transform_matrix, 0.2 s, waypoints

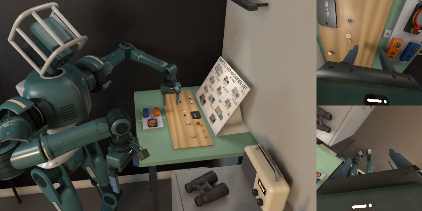R 495 -223 260, 0 0 -100, 0 -100 0, 110. L 329 510 68, 0 -1 -100, -85 -52 0, 62. Base. Camera 871 -718 904, -38 75 -54, 90 43 -4
right matrix: 1.000 0.000 0.001 0.495 0.000 -1.000 0.001 -0.223 0.001 -0.001 -1.000 0.260; gripper: 0.110
left matrix: 0.523 -0.852 0.000 0.329 -0.852 -0.523 -0.005 0.510 0.005 0.002 -1.000 0.068; gripper: 0.062
base: 0.000 0.000 0.000

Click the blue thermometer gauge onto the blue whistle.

right matrix: 1.000 0.000 0.000 0.495 0.000 -1.000 0.000 -0.223 0.000 0.000 -1.000 0.260
left matrix: 0.522 -0.853 0.003 0.347 -0.853 -0.522 0.001 0.572 0.001 -0.003 -1.000 0.068
